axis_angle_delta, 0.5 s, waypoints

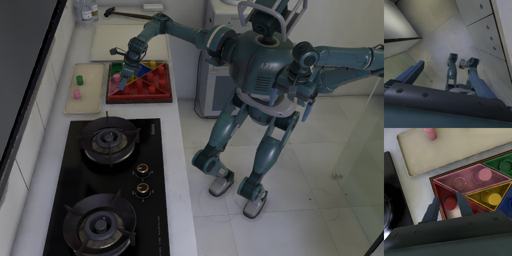R 402 -479 80, 23 -28 -93, -77 -64 0, 41. L 328 256 294, 0 0 -100, 0 -100 0, 110. Base. Camera 1269 536 1021, -61 -43 -67, -62 78 6

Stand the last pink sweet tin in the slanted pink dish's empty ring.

right position: 14.0 -14.9 -0.6; rotation: 0.00 0.02 -1.00 4.4
left position: 0.0 0.0 0.0
base: 0.0 0.0 0.0
